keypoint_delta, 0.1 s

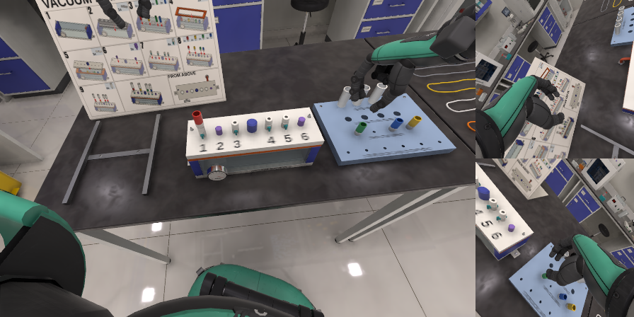R 247 276 320, -1 100 -1, -43 0 90, 25, tips 14 27 124, 24 67 125, 6 67 125, -10 40 66, -22 39 60. L -210 144 433, 0 100 0, -60 0 -80, 36, tips 15 -21 124, 24 -72 125, 7 -73 125, -10 -40 66, -22 -39 59. Base. Head 17 46. Camera 1231, -5 83 56, 100 5 0

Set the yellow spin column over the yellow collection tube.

R554513507507501498498501503t500500500i500500500m500500500r500500500l500500500 L500500500503500503497500496t500500500i500500500m500500500r500500500l500500500 B500500500
